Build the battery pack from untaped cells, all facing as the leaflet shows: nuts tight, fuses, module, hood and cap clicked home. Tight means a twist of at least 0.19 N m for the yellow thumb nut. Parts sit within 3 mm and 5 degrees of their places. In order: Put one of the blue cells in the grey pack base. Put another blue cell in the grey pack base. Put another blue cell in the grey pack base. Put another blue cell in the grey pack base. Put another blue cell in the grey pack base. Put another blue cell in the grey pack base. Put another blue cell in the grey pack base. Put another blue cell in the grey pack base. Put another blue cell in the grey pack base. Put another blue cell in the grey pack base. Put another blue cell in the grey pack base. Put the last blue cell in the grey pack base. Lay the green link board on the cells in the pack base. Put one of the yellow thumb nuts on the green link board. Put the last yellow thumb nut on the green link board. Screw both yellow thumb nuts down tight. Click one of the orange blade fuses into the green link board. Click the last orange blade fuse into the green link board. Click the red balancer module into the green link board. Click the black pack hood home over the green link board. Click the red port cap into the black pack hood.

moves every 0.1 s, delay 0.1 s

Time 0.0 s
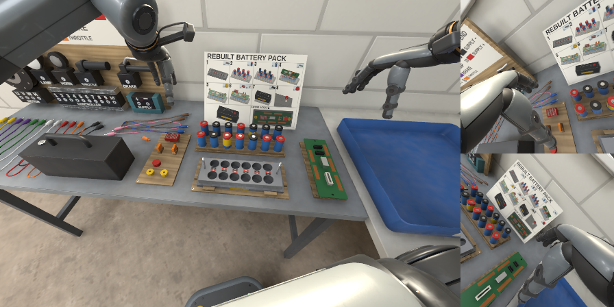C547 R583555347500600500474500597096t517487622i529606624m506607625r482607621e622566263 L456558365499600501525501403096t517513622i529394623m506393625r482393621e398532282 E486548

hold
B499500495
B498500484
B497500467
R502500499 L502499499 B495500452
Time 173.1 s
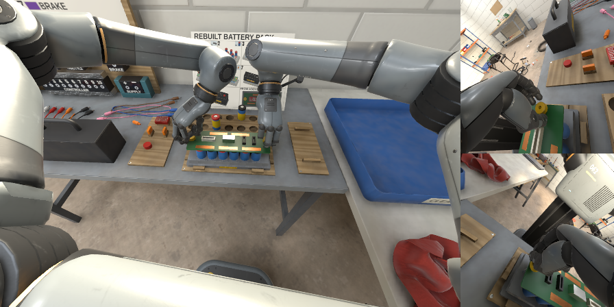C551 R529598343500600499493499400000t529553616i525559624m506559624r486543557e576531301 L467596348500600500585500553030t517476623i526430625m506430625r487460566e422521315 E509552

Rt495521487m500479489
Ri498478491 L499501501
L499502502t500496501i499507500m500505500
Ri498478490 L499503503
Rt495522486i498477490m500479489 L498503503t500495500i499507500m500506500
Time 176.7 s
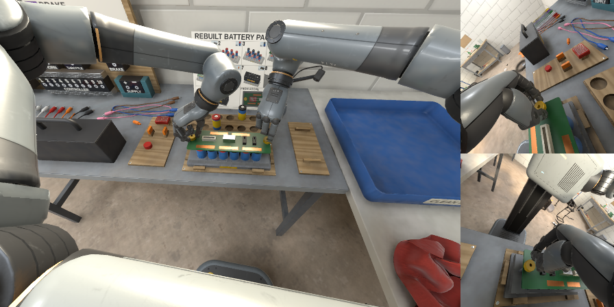C551 R529592343500600500454500411000t525556617i525562626m506537615r486543557e584527297 L467597348500600500599500515014t521469623i525436625m506440624r486457556e422518313 E509552

Rt496508494i498479493m500505504r500501498
Rt495501497i499484495m500507505r500501498 L500500501500500500500
Rt494495500i499489498m500508505r500501498
Rt494489503i499494500m500509505 Lt498461480m500517491
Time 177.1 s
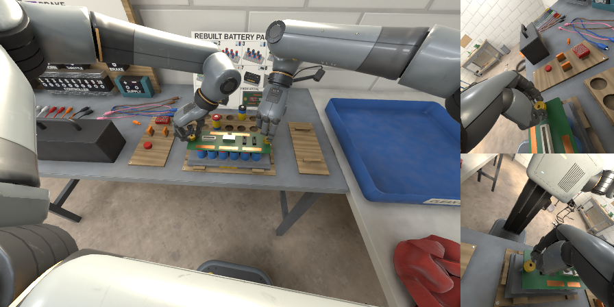C551 R529592343500600500454500411000t522551618i525559626m506543620r486544555e584527297 L467597348500600500599500516014t520469623i525436625m506440624r486457556e422518313 E509552

Rt496490502i500497500m500507503r500500501
Rm500505502r500499504 L499501500
Ri500499500r500498505
Rt500511497i499493497m500495498r500498505
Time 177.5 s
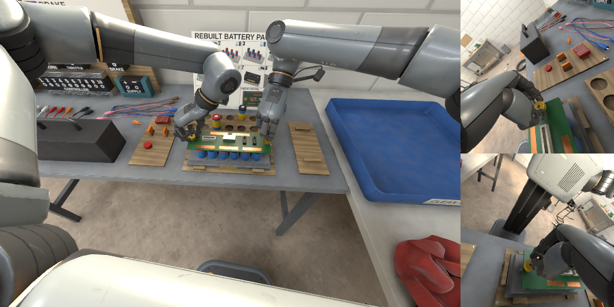C551 R529592343500600500454500411000t518541620i524556626m506551623r486543556e584527297 L467597348500600500599500516014t519469623i525436625m506440624r486457556e422518313 E509552

Rt499493502i500498499m500501501r500498508
Rt499493503i500499500m500501501r500499508 Lt497461480
hold
Rr500500502
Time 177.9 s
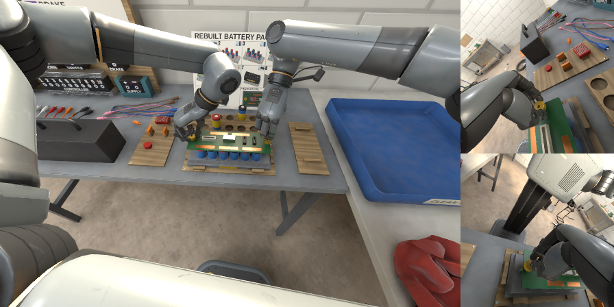C551 R529592343500600500454500411000t517538621i524554626m506551624r487540565e584527297 L467597348500600500599500516014t519469623i525436625m506440624r486457556e422518313 E509552

Rt500500501
Rt501501500
Rt501502500i500499499
Rt500503500
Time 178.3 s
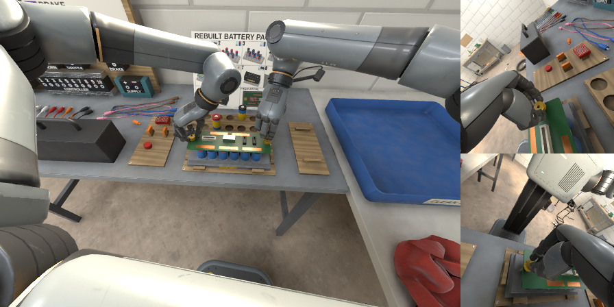C551 R529592343500600500454500411000t517536623i524553626m506551624r487540567e584527297 L467597348500600500599500516015t517469623i525436625m506439624r486457556e422518313 E509552

Rt500503501i500499499
hold
Rt500504500
Rt501508497i500495498m500496498
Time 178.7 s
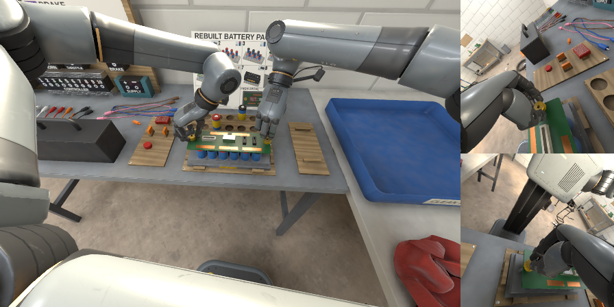C551 R529592343500600500454500411000t517539624i524552625m506551624r487540567e584527297 L467597348500600500599500516015t517469623i525436625m506439624r486457556e422518313 E509552

Rt502519492i499489496m500491495r500500498 Lt500466485i498522492m500515493
Rt502512494i500494497m500496497 L499501501t498485495i499509497m500507497
R500500500500498500500t501497499i501508500m500509500r500500499 L498501502500499500500t500501500i500499500m500499500
R500500501500484500500t501484501i501516500m500517501r500500501 L498501502500485500500
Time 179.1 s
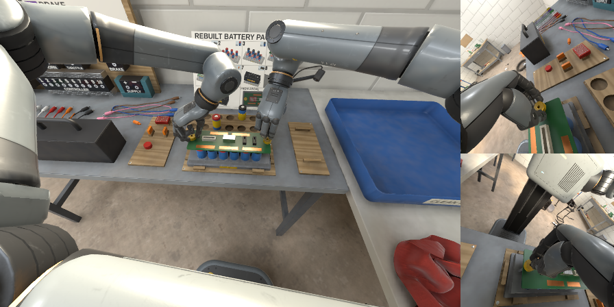C551 R529592343500600500455500411000t516542622i524552624m506550623r487540565e584527297 L467597348500600500599500516016t517470623i525436625m506439624r486457556e422518313 E509552

R499500501500468500500t500482502m500518502e479504510 L498502502500469500500t500500499i500498500m500498500e507503504
R498501502500460500500i501511501 L498502502500460500500t500500499i500498500m500498500
R498500501500458500500r500500501e478502509 L499500501500457500500t501503500i500495500m500496500e502507503
R499500500500457500500i500503500m500502500 L500500500500457500500t501504501m500494500r500501504
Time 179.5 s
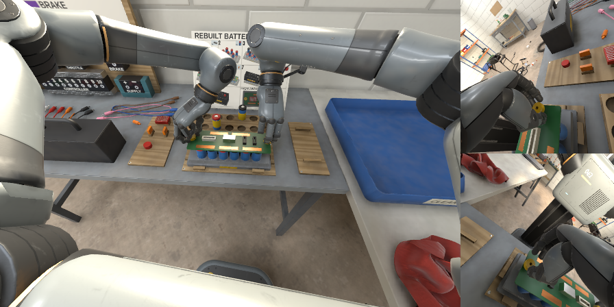C551 R529592343499600500501500400026t517525623i525568625m506568624r487540566e577528300 L467597348500600500580500560022t517473623i525434625m506435625r486457556e424520314 E509552

R499499499500457499500e482491503 L500499499500458500500t500504501m500494500r500503506
R499500499500458499500e486486500 L500500499500458500500t499501500m500497500r500503506
R499500499500458500500 L499500500500459500500r500501506
R499500499500472500500 L499500500500473500500m500501500
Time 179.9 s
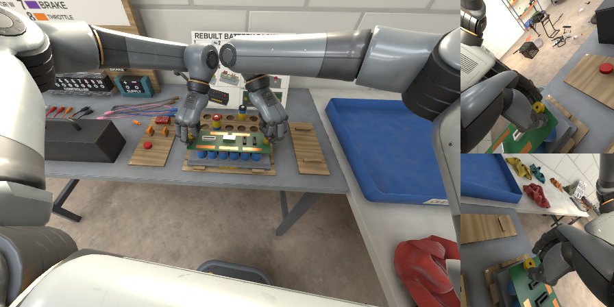C551 R528592343500600499568500426029t517524624i526570625m506570624r487540567e571525301 L467598348499600500520500598030t517476623i526430625m506429625r487460563e419525314 E509552

L500499500500489500500r500500503
hold
hold
hold
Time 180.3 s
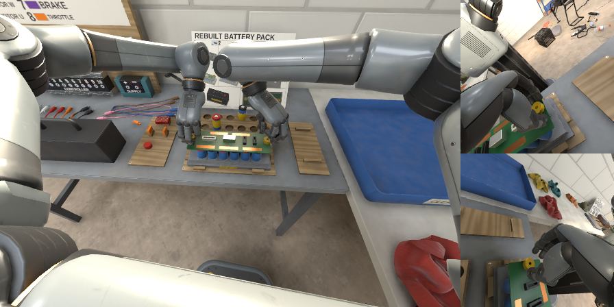C551 R528592343500600500574500433029t517524624i526570625m506570624r487540567e570525301 L466597348499600500511500599029t517476623i526430625m506430625r487460566e417525313 E509552

L500500499
R500502500e498498500
R500507500e498499500
R501511500
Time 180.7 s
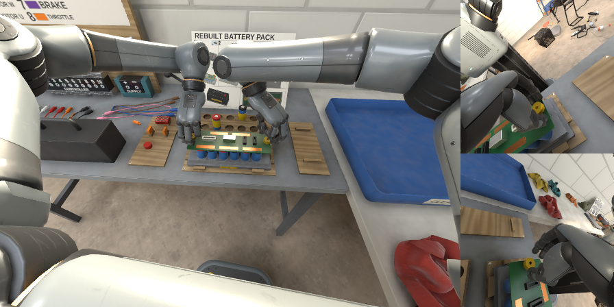C551 R528593344500600500574500432029t517524624i526570625m506570624r487540567e570525301 L466597348499600500511500599029t517476623i526430625m506430625r487460566e417525313 E509552

R501512500
R500510500
R500505500
hold
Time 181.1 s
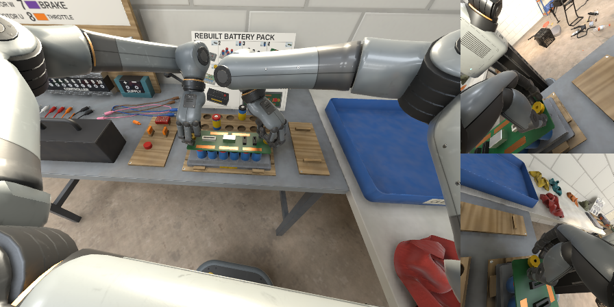C551 R528597343500600500574500433029t517524624i526570625m506570624r487540567e570527302 L466598348499600500511500599029t517476623i526430625m506430625r487460566e417525313 E509552

R500500500
L500500500
Rt500505500i500495500m500496500 Lt500496500i499506499m500504500
Rt500506500m500495500 L501500499m500505500
R500500501i499495500m500495500 L501499498t500496500i499506500m500505500
Rt500504500i500499500m500495500 Lt500497500i500504500m500505500
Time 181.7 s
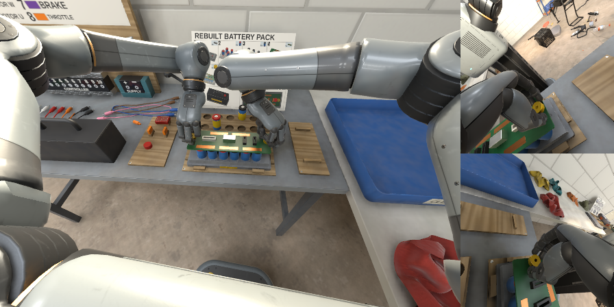C551 R528598344500600500574500432022t517528624i525566625m506566624r487540567e570527302 L467598348499600500511500599023t517473623i525435624m506433625r487460566e417526313 E509552

R500500500t500499500m500498500 Lt500501500i500505500m500505500
Rt502512497i499492498m500495498r500500499 Lt500497499i500503499m500502499
Rt503527490i499485495m500488494r500500497 Lt502479494i499510497m500509496r500500498
Rt504530487i499483494m500486493 Lt504464485i499517493m500515492r500500497
Rt504531487i499482494m500485494r500500497 Lt506458480i498521491m500519490r500500497
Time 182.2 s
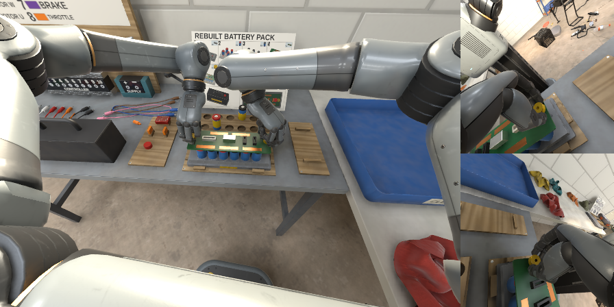C551 R528598344500600500574500432017t516531623i525565625m506563624r487540566e570527302 L467597348499600500511500599018t516472623i525438625m506437624r487460566e417525313 E509552

Rm500485494r500500497 Lm500520490r500500497
Rt505531486m500485493r500500497 Lt507460480i498522491m500521490r500500497
Rt505532486i498481494m500484493r500500497 L502499499r500500497
R501500499t505533485i498481493r500500497 L503498498r500500497
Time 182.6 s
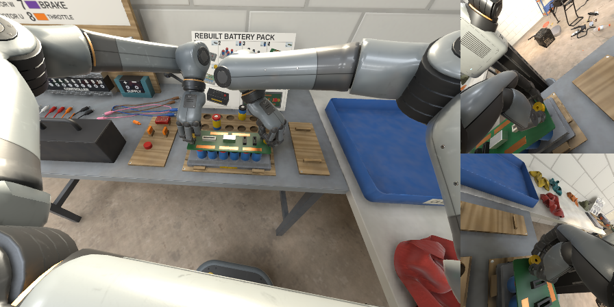C551 R528598344500600500574500433015t516531623i525564625m506563624r487540562e570527302 L467598348499600500511500599015t516470623i525439624m506438624r487460562e417525313 E509552

Rm500483492
Rt506534484i498480492r500501498 Lt507459479r500499498
Rt506535483r500501498
Rt506536483
R501499499500505500500t506537482i498479492m500482491r500501499 L502498498500505499500r500499499
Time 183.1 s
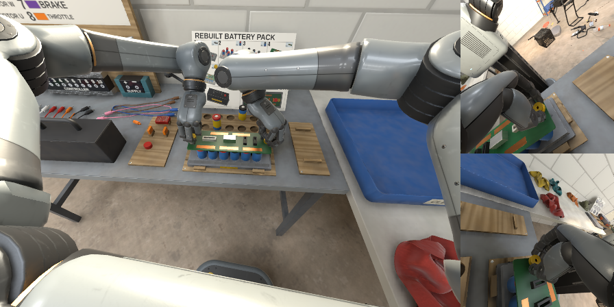C551 R529598344500600500574500433015t516532623i525564625m506563624r487541557e570527302 L467597348499600500511500599015t516470623i525439625m506438624r487459558e418525313 E509552

R502499499500525500500t506537481 L503498498500525499500
R502500499500539500500t507538480i498478491m500481490r500501499e502503500 L503498499500540500500
R501499499500527500500t510540479m500480490 L502498499500528500500
R500499499500509500500 L500498499500510500500t501460480i498524489m500517490r500499499
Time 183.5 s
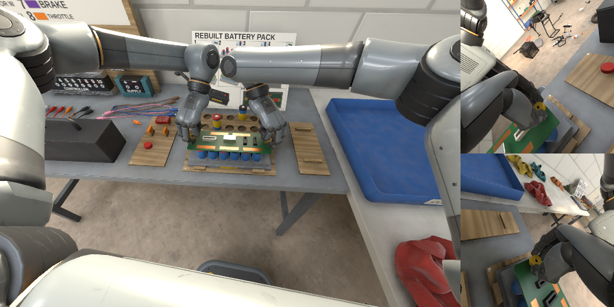C551 R529598344500600499544499410014t510532622i525563624m506563624r486542556e570528302 L467597347500600500547500588014t522469623i525437625m506441624r487458557e421524314 E509552

Rt515540479
hold
R500499499501505500500 L500498499500503500500
R501499499501525500500 L500498499500514500500t498460479m500516491
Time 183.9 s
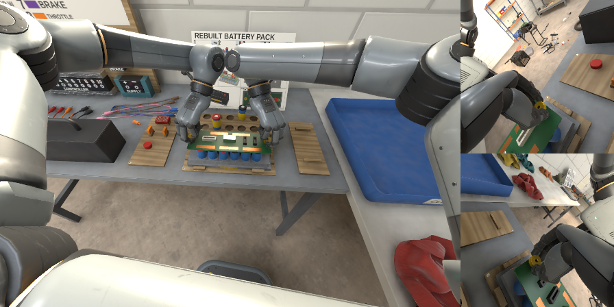C551 R529598344500600499541499409014t511532622i525563624m506562624r486543556e570528302 L467597347500600500549500587014t523470623i525437625m506441624r486457556e422524315 E509552

R501499499500540500500t516540479i498478491e514501496 L500498500500523500500e507491499
R501499500500528500500 L500498500500516500500t496460480
R502498500500511500500
Rt518539479i498476490m500487493 L499498499500502500500
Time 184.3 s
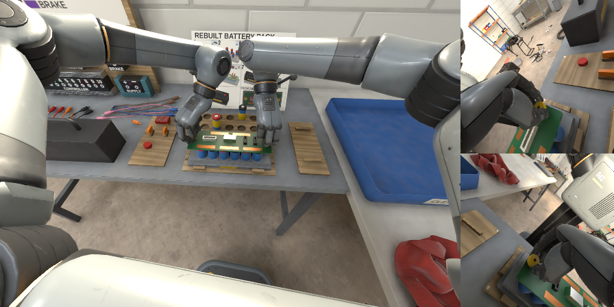C551 R528597343500600499503499400010t510533622i525564625m506557622r486543556e574529301 L468597348500600500567500574013t524469623i525438625m506441624r486457556e424522315 E509552

Ri498475489m500491495
Rt512528488i498481493m500496498 Lt495471488i499517494m500511495
R506499500501500500500t503509498i499494499m500499500 Lt498491498i500505499m500503499
R505499500501496500500t499499500i500500499m500501500 L499498500500496501500t500501500i500499500m500499500
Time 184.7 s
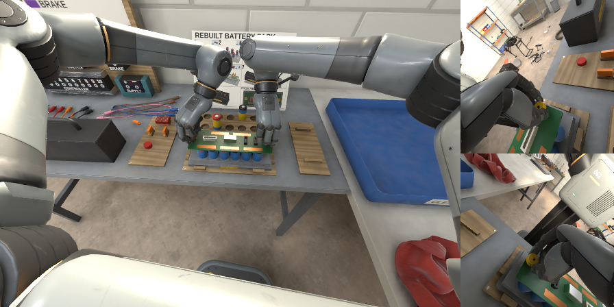C551 R528597343500600499502499400009t512534622i525565625m506553621r486543556e574529301 L468597347500600500568500574014t524470623i525438625m506441624r486457556e424521314 E509552

R505499500500482500500t500499500i500501500m500502500 L500499500500480501500t500501500i500499500m500499500
R504500500500468500500t500499500i500501500m500502500e490499503 L500500500500464500500t500501499i500498499m500499499
R504500501500463499500t500498499i500501500m500504500e490497502 L500500500500459500500t500501499i500498500m500499499
R504500501500461499500t501493500i500504499m500510502r500499502e492496501 L500500499500457501500t498504500i501494500m500494500r500501502
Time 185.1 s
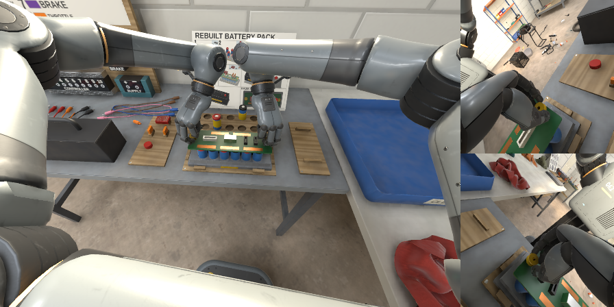C551 R528597343499600500527500404012t511532622i525568625m506554620r486543556e572529302 L468597348500600500544500590020t524473623i525436625m506438624r486457556e422524315 E509552

R504500501500461500500t503493501i500505499m500515504r500499505e497495499 L501500499500457501500t495505500m500492500r500502506
R504500502501465500500t504495501m500517504r500500506e502495498 L501500500500458500500t495502501i500497500r500503507
R502501501500479499500t504498501i500499500m500515503r500499506 L501500500500458500500t496500500m500498500r500501506
R499500500500492499500i500497500m500504501r500499505 L499500499500461500500r500500504
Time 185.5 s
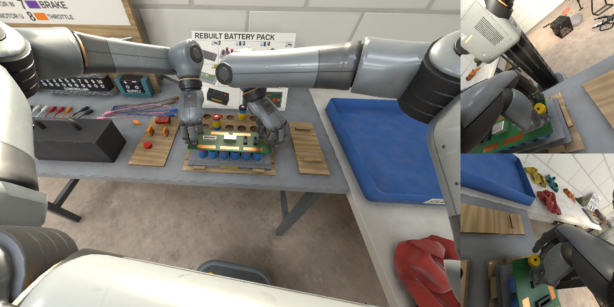C551 R529597344500600500577500436030t514525623i526573625m506571624r487542562e570527302 L467597347499600500473500596030t519477623i526430625m506430624r487460563e410526309 E509552

Rm500497500r500499504 L498500499500477499500t498499500r500500503
Rt501500500m500495500 L499500500500492499500
hold
hold
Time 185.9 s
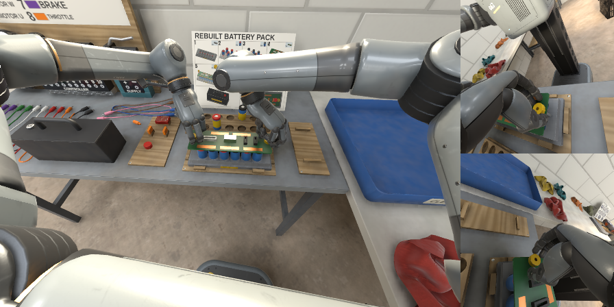C551 R529597344501600500579500438029t516524623i526570624m506571624r487540566e570527302 L467597347500600500447500585029t517476623i526431625m506431624r487460566e406526307 E509552

hold
hold
R499500499 L499500500
L499501500
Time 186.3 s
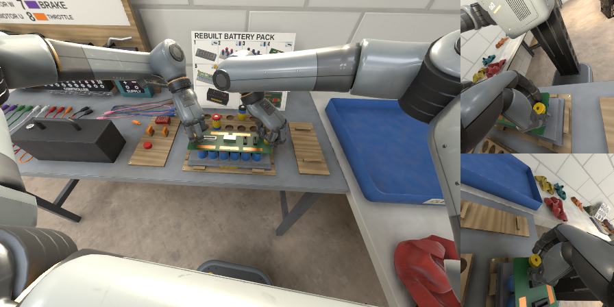C551 R528597344500600500579500438029t516524623i526570624m506570625r487540566e570527302 L467597347500600500447500585029t517476623i526431625m506431624r487460566e406526307 E509552

hold
hold
Rt500499500 Li500501500
Rt500503500i500496500m500495500 L500499500t500496500i500505500m500504500
R501500500 L501498501
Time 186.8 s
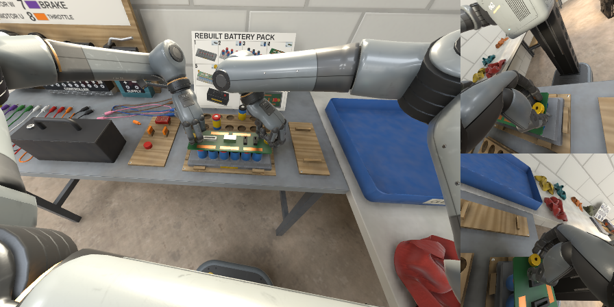C551 R528598344500600500579500438029t516524623i526570624m506569625r487540566e570527302 L467597347500600500447500585028t517476623i526431625m506431624r487460566e405526306 E509552

Rt500504500i500496500m500495500 Lt500496500i499505500m500504500
Rt500503500i500501500m500495500 Lt500496500i499505500m500504500
Rt500503500m500499500 Lt500501500i499506500m500504500
Rt500503501m500501500 Lt500493498i500504499m500503499
Rt500499500i500499500m500498499 Lt502476491i499511495m500510495r500500498
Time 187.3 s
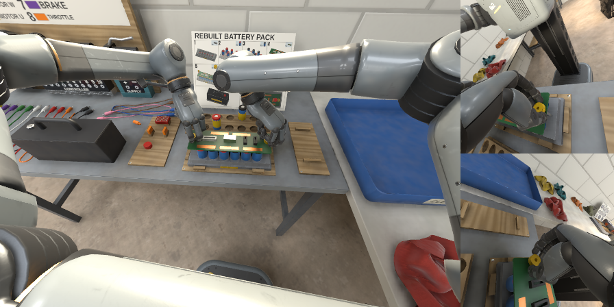C551 R528598344500600500578500438021t517529623i525568625m506564625r487540566e570527302 L467597348500600500447500585020t517473624i525437625m506436625r487460566e406526307 E509552

Rt501511497i499493499m500492497r500500499 Lt505461483i499519492m500516492r500500497
Rt502519493i499489497m500488495r500500497 Lt506459480i498521491m500518491r500500497
Rt502520493i499489497m500488495 Li498522491m500519491r500500497
R501499500500513500500t503525490i499487496m500485494r500500497 L501500500500507500500r500500497
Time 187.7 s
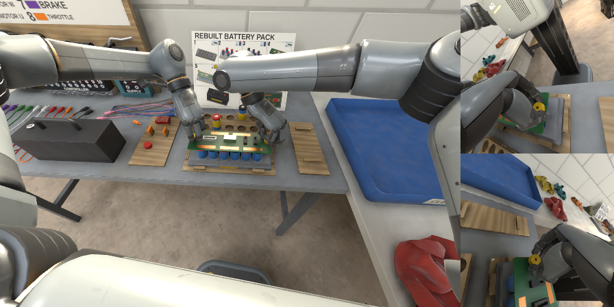C551 R528598344500600500579500438016t517532623i525566624m506563624r487541564e570527302 L467597348500600500447500585015t517469623i525438624m506437624r487460563e406526307 E509552

R501499500500534500500t503527489i499486495m500484493r500500497e500504501 L501500500500519500500t505461480r500500497
R501499500500536500500t504528489m500483493r500500497 L501499500500521500500m500520490r500500497
R500499499500519500500t508532486i499484495m500482492r500500497 L501499500500511500500
Rt511535483i499482494m500481491r500500497 Lr500499498
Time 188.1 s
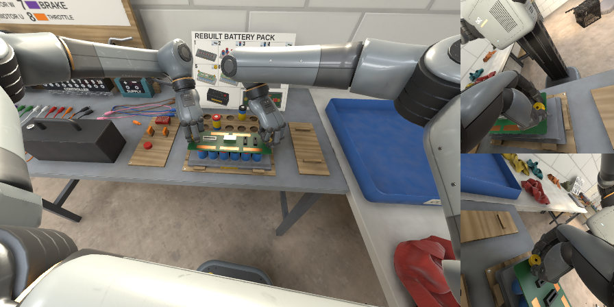C551 R528598343501600500548499412014t512532623i525565624m506561624r487541560e570529302 L467597348500600500467500594014t520468623i525439624m506437624r487460559e410527309 E509552

Rt512539480i498480493m500480490
Rr500501498
R501499500i498479492 Lt501462480r500499499
R501499500500503501500r500501499 L501500499500503500500
R502499500500513501500 L501500499500513500500
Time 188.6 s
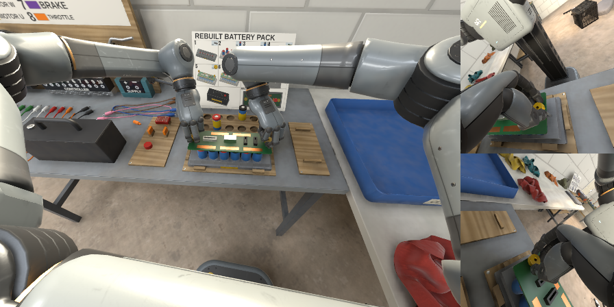C551 R529598343501600500547499412013t513533622i525565624m506560624r487542557e571529302 L467597348500600500467500594014t520468623i525439624m506437624r487458557e410527310 E509552

R502499500500522500500t512539479r500501499e505499498 L501500499500522500500
R502499500500517500500 L501499499500517500500
L501499499
Rt515538480
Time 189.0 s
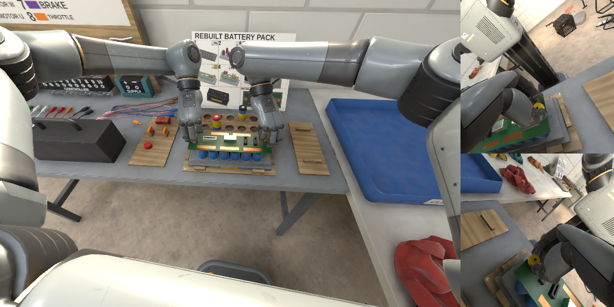C551 R528598343500600499527499404012t511533622i525565624m506559624r486542557e572529302 L467597348500600499488501599013t522468623i525439624m506437624r487458557e413527311 E509552

Lt498463481r500499499
R502499500501503500500t516538480m500484491 L501499499501503500500
R503499500501513500500 L501499499501514500500
R505498500500522500500 L502499500500523500500e515495506
